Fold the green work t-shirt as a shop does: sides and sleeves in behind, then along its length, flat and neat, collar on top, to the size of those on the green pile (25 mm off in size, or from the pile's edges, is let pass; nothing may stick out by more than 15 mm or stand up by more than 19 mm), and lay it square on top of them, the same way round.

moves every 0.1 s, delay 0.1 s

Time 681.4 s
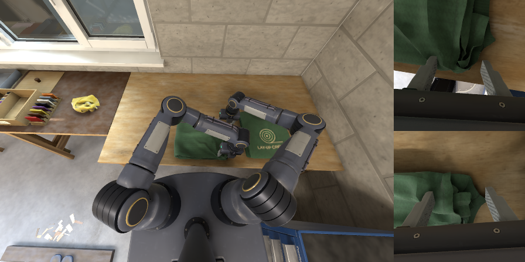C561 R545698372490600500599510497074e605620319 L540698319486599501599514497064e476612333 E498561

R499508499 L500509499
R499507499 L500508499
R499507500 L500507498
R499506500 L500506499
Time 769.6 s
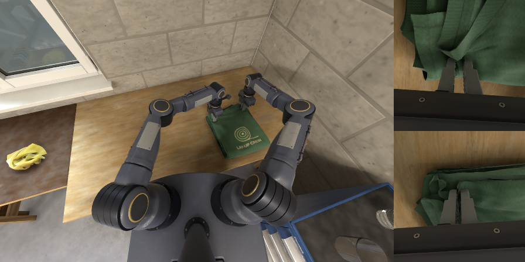C561 R577693398502600495538494408005e595611328 L527693378504599490538490408011e464619336 E498561

L500500497503500501500
L499501497503500501497
hold
hold
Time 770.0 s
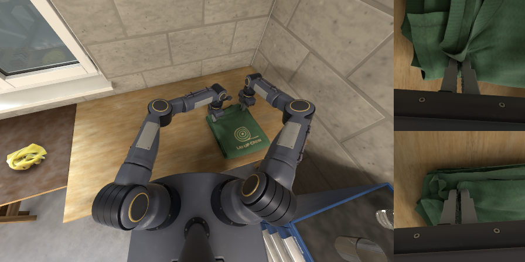C561 R576693398502600495538494408005e595611328 L528693377502600495538494408006e463619337 E498561

L499501499501500500500
hold
L499501499500500500507
hold
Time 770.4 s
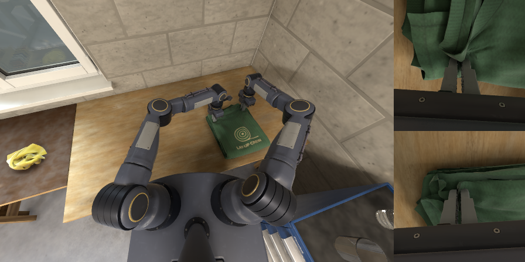C561 R576693398502600495538494408005e595611328 L528693377502600496538495408006e462619337 E498561

hold
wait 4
R500499498 L499499498
R499497498499500499500 L499497498499500500500
R499496499 L499496499
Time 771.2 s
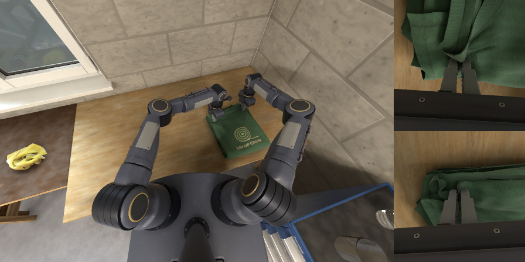C561 R577693398502600495538494408005e595611328 L528693377502600495538495408006e462618337 E498561

R499495500499500499500 L499495499499500499500
R499493499498500499500 L499493499498500499500
R499492500498499499500 L499492500498500499500
R499491500498499499500 L499492500498500499500
